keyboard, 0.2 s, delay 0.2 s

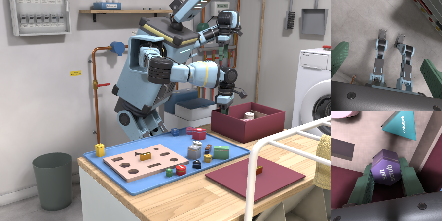R 264 486 1473, -1 100 0, -42 -1 -91, 37. L 324 264 1936, 0 100 0, -39 0 -92, 110. Base. Camera 535, 0 29 96, 100 0 0

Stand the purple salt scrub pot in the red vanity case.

R> x6
